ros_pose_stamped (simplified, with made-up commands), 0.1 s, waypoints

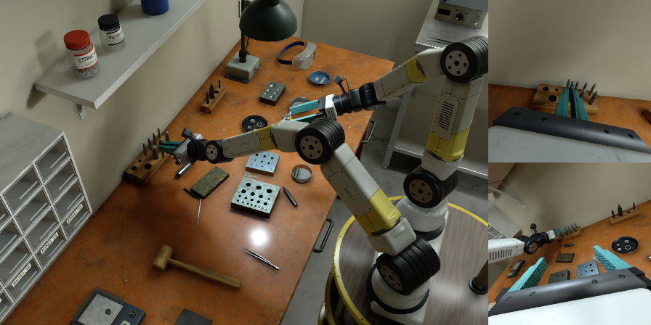R 552 -222 225, 86 36 -37, 24 -91 -33, 110. L 923 -9 120, 89 -13 -43, -15 -99 0, 8. Camera 173 978 1338, 29 -62 -73, -91 -42 0
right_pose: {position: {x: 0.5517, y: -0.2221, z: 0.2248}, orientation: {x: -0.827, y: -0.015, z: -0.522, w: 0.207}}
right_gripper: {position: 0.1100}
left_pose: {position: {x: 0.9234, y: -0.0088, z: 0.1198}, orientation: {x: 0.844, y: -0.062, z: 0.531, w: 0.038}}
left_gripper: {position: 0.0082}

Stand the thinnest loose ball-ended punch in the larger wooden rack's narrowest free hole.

right_pose: {position: {x: 0.5518, y: -0.2219, z: 0.2248}, orientation: {x: -0.827, y: -0.016, z: -0.523, w: 0.207}}
left_pose: {position: {x: 0.9552, y: 0.0003, z: 0.1174}, orientation: {x: 0.846, y: -0.059, z: 0.528, w: 0.042}}
left_gripper: {position: 0.0000}
